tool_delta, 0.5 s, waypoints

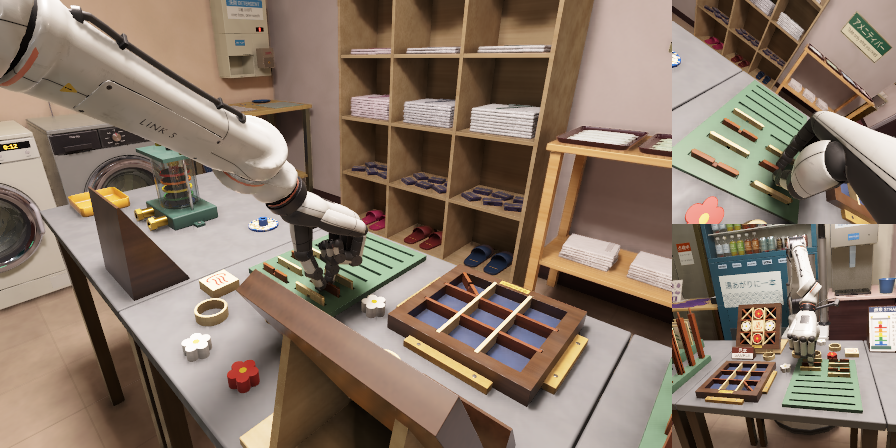R -28 382 625, 1 100 0, 77 -1 64, 0, tips 21 56 176, 24 77 178, 9 61 95, -14 58 85, -30 58 77. Base. Camera 416, -1 40 92, 100 2 0

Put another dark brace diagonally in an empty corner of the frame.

R476509453500501488500t501509497i501491497m500502495r499502495l500501496 B500500500
